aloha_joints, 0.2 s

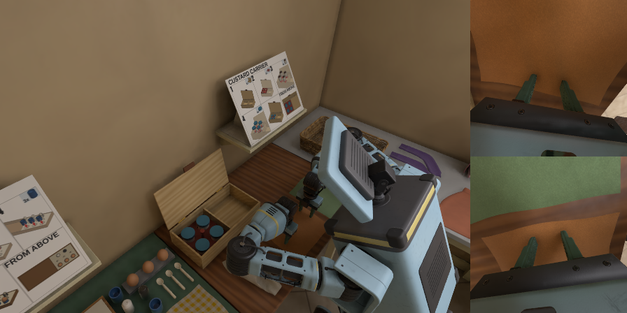R joints 126 30 -103 124 -93 79 3, 390 -94 16, 0 0 -100, -100 0 0, 47. L joints 124 33 -100 124 86 -82 1, 396 106 18, 1 0 -100, -100 0 -1, 48. Torso joints 337. Base. Camera 38 812 1141, 51 -57 -65, -74 -67 0
[2.159, 0.579, -1.748, 2.168, 1.495, -1.427, 0.024, 0.43, 2.204, 0.531, -1.801, 2.165, -1.624, 1.379, 0.058, 0.43, 0.337, 0.000, 0.000, 0.000]

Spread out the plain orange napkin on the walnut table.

[2.152, 0.579, -1.752, 2.167, 1.487, -1.424, 0.025, 0.43, 2.198, 0.531, -1.804, 2.163, -1.632, 1.376, 0.059, 0.43, 0.337, 0.000, 0.000, 0.000]
